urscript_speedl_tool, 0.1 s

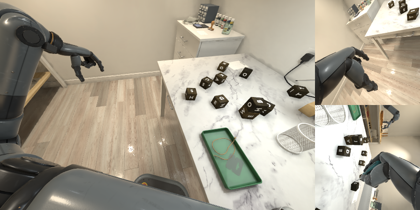R 649 241 335, 6 69 72, -100 0 9, 2, tips 25 36 122, 25 63 126, 6 46 119, -14 43 56. L -294 263 412, -1 100 0, -49 -1 -87, 54, tips 17 1 123, 28 -94 125, 6 -44 75, -13 -40 67. Base. Head 13 50. Camera 439, 0 76 65, 100 0 0

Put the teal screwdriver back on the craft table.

speedl(in_tool([0.106, -0.028, 0.166, -0.05, -0.14, -0.04]), a=5) # right
rq_move(253) # right
set_thumb([-0.001, -0.010, 0.010]) # right
set_index([0.000, 0.000, 0.000]) # right
set_middle([0.000, 0.012, 0.010]) # right
set_ring([0.000, 0.000, 0.000]) # right
speedl(in_tool([0.000, 0.000, 0.000, 0.00, 0.00, 0.00]), a=5) # left
rq_move(113) # left
set_thumb([0.000, 0.000, 0.000]) # left
set_index([0.000, 0.000, 0.000]) # left
set_middle([0.000, 0.000, 0.000]) # left
set_ring([0.000, 0.000, 0.000]) # left
set_base([0.000, 0.000, 0.00])
set_head([0.00, 0.00])
